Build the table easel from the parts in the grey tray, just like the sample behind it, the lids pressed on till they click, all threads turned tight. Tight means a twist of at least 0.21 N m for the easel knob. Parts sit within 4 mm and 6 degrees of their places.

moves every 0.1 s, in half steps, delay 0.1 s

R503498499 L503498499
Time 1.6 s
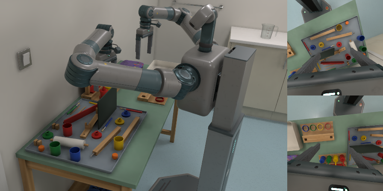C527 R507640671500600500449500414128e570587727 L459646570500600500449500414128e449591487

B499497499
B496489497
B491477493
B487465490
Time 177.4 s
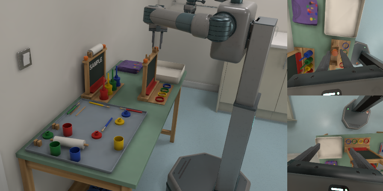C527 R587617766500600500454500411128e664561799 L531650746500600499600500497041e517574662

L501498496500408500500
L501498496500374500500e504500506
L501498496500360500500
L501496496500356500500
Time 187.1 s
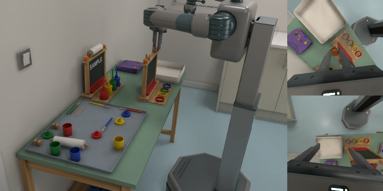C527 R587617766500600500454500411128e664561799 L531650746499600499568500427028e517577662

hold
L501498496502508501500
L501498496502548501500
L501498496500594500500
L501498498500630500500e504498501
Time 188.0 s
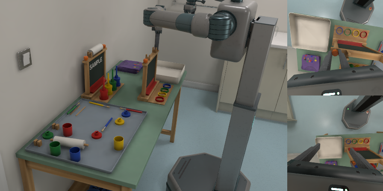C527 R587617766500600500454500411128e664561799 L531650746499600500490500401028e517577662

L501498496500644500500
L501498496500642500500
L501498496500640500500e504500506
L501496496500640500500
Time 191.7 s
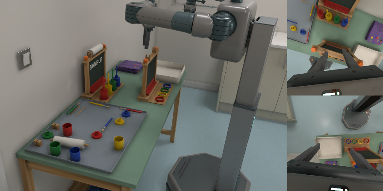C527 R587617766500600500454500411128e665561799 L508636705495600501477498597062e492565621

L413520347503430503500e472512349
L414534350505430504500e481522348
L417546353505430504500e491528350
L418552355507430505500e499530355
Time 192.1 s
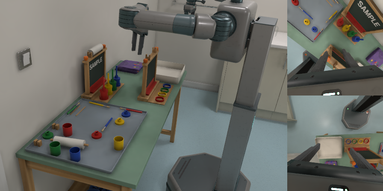C527 R587617766500600500454500411128e665561799 L494639679492600502440494580062e487567594

L420560356507432505500
L420558358507432505500
L420560358508432503500
L420560358508432503500
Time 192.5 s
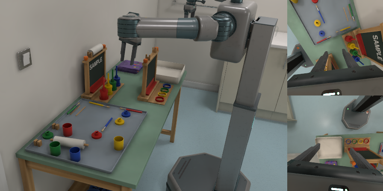C527 R587617766500600500454500411128e665562799 L480649655489599502414489549062e488572569

L420560358509432503500e537530381
L420560358509432503500e540524389
L420560358511432504500e545522393
L422560359511432504500e546524404
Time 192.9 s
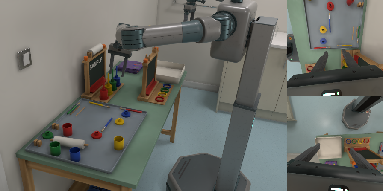C527 R587617766500600500454500411128e665561799 L467659631487599503401487511062e494578547

L420558358511432504500e543518416
L421558361511432504500
L419560360511434504500
L421558361513434505500
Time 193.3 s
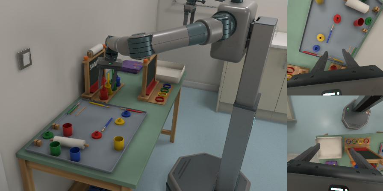C527 R587617766500600500454500411128e665561799 L453670607484599503406486470062e502581531

L420558358513434505500
L422558359513432505500
L421560361514432503500e521516478
L421560361516432504500e510518491
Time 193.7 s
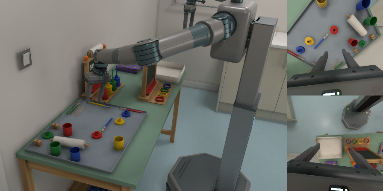C527 R587617766500600500454500411128e665561799 L440680583481598504425488435062e509584523

L420558362516434504500
L420558362515434505500
L426558371515438505500
L435558387513446505500
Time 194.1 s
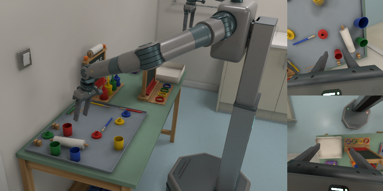C527 R587617766500600501454500411128e665561799 L426690559478597505456494410062e511588521

L450556414509458503500
L472554449506474502500
L489544479
L499528497
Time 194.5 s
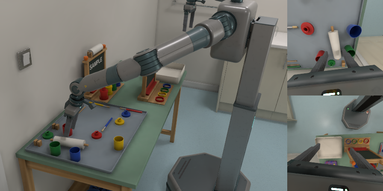C527 R587617765500600501454500411128e665561799 L417700542475597505483500402062e509596526

hold
hold
hold
hold
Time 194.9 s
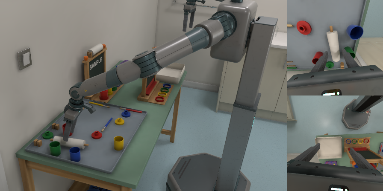C527 R587617766500600501454500411128e665561799 L417704541475597504484500401062e508598528

hold
hold
L503496503
L502496505
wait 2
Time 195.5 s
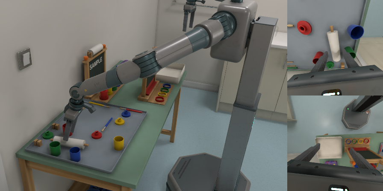C527 R587617766500600501454500411128e665561799 L417704542474597504484500401062e508598528

hold
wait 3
L503508499
L503522499
L503544499
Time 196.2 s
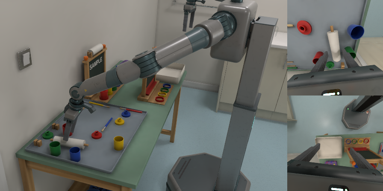C527 R587617766500600501454500411128e665561799 L417705542475597504484500401062e508599528

L503556499
L503556499
L503544499e491530535
L503524499
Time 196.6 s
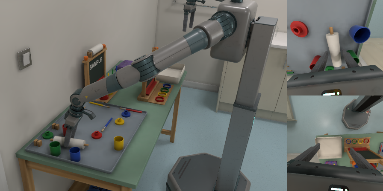C527 R587617766500600501454500411128e665561799 L417714542475597505484500401062e507605533

hold
hold
hold
L504498501500500500497
L504498501500500500497
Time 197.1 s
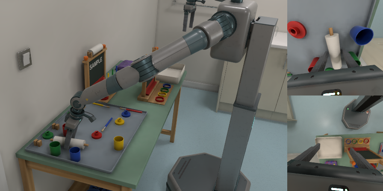C527 R587617766500600501454500411128e665561799 L417716542474597504484500401062e507606535

L504498501500500500497
L503498499500500500497
L503496499
L503496499500500500497
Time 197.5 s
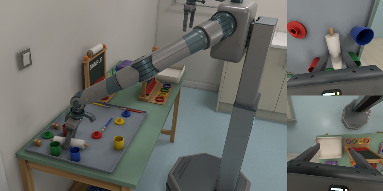C527 R587617766500600501454500411128e665561799 L417717542475597504484500401056e507606535

hold
L502498501500500500497
L502498501
L502498501500500500497
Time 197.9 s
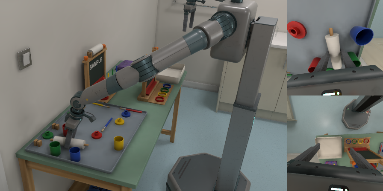C527 R587617766500600501454500411128e665561799 L417716541475597504484500401050e507606535

hold
L503496499499500502497
hold
L503496499500500500497
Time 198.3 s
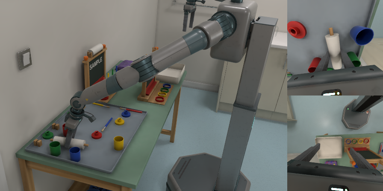C527 R587617766500600501454500411128e665561799 L417717542475597504484500401045e507607536

L502496501
hold
hold
hold
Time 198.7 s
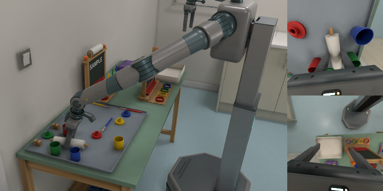C527 R587617766500600501454500411128e665561799 L417717542475597504484500401045e507607536

L504478501
L506458502
L510426512500504500500
L521404529500510500500
L541398564498520499500
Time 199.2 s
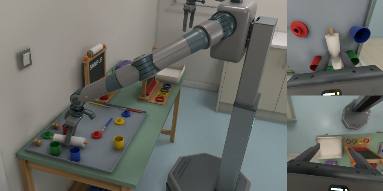C527 R587617766500600501454500411128e665561799 L417712542475597504483500401045e507602532

L562404593497528497500
L577414617498534495500
L583416628498536495500e507450475
L586416633498538493500
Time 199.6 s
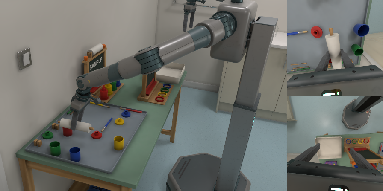C527 R587617765500600501454500411128e665561799 L425696555476597506470498405045e511591522

L587416636498540495500
L588418634498540493500
L588418634498540495500
L588418634499540496500
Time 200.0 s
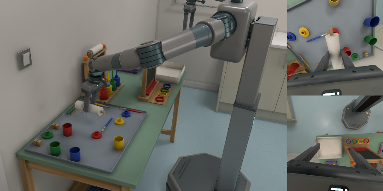C527 R587617766500600501454500411128e665561799 L439682578481598509450498414045e511584519

L588418634499542496500e473482533
L588418634499542496500e468480542
L587416636499540496500e462480552
L587416636499540496500e455478565
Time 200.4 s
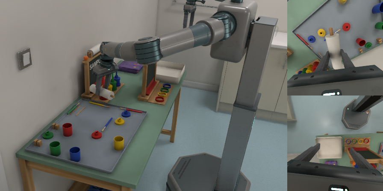C527 R587617766500600501454500411128e665561799 L453669600485598512431498428045e508581523

L588418634501540496500
L588418634501540496500
L588416632501540496500
L588416632503540497500
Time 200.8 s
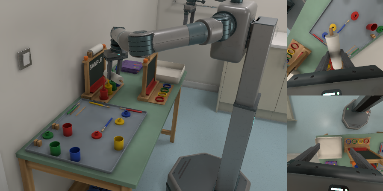C527 R587617766500600500454500411128e665561799 L467655623490598515416499446045e501578533

L586418631503540499500e455468601
L586422631503540499500
L588426634503540499500
L591436637504540499500
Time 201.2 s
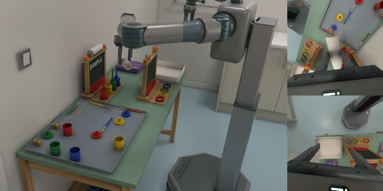C527 R587617766500600501454500411128e665562799 L481642646495598517406501467045e493573550

L592448640504540499500
L595464643506540500500e479484646
L595476643507540498500e488488651
L596484646507540498500
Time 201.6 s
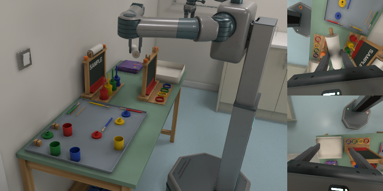C527 R587617766500600501454500411128e665562799 L495633670499598520401501490045e487569572

L595488643506538500500
L595488643508538501500
L591492635508536501500
L576504613508530501500e523512619
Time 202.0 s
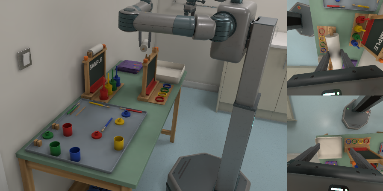C527 R587617766500600500454500411128e665562799 L511631696505597522401502513045e487568598

L557518583506522502500e521512589
L532532546504512501500
L515540518
L504532501503502499500
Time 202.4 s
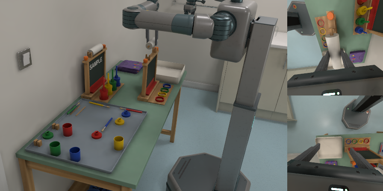C527 R587617766500600500454500411128e665561799 L522633713507597524404500528045e490570616

L499520497
L499510496
L501504496
hold
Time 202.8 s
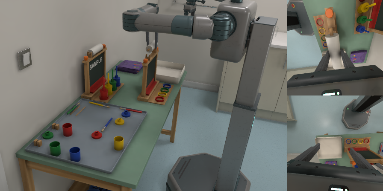C527 R587617766500600500454500411128e665561799 L522638713508597525404501529045e490574616

hold
hold
hold
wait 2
L500498494
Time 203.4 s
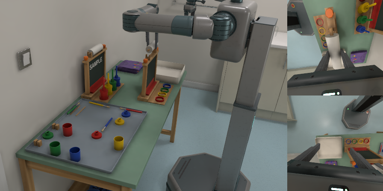C527 R587617766500600500454500411128e665561799 L522638713508597525404500529045e490574616

hold
hold
hold
L501496496
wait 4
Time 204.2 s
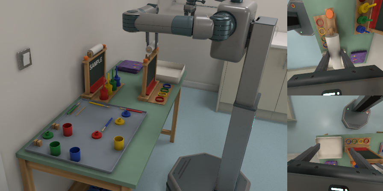C527 R587617766500600500454500411128e665561799 L522638713508597525404500529045e490574615

hold
L499504497
L499510497
L499518497501500503500
L501518498
L501520498
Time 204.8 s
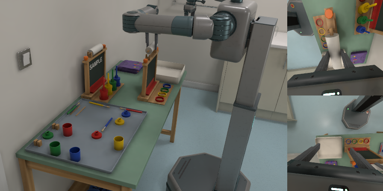C527 R587617766500600500454500411128e665561799 L521641713507597525404500529045e490575615

L503522497500500500500
L501524496
L501526496
L499524496
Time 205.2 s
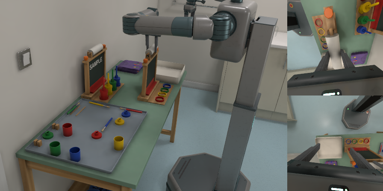C527 R587617766500600500454500411128e665561799 L521645713507597525404500529045e490578615

L501520496
L501512496
hold
hold
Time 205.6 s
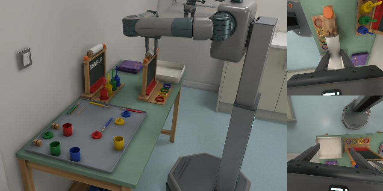C527 R587617766500600500454500411128e665561799 L521649713507597525404500529045e491580615

hold
L501498498500500500517
hold
hold
hold
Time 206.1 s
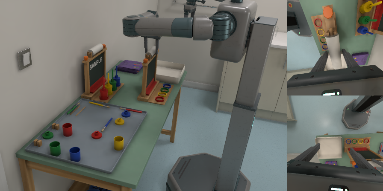C527 R587617766500600500454500411128e665561799 L521649713507597525404500529062e491580615

L501490496
L501474496
L497452490500498500500
L493432478500494500500
L480430450498486499500e486454457
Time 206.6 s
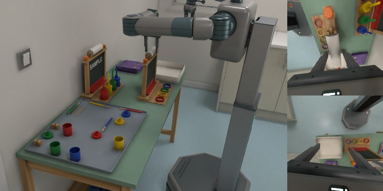C527 R587617766500600500454500411128e665561799 L521645713507597525404500529062e490579615

L462446416496476499500e480460425
L443470381492468497504e478470396
L432486358491462497500
L427492348491458497500
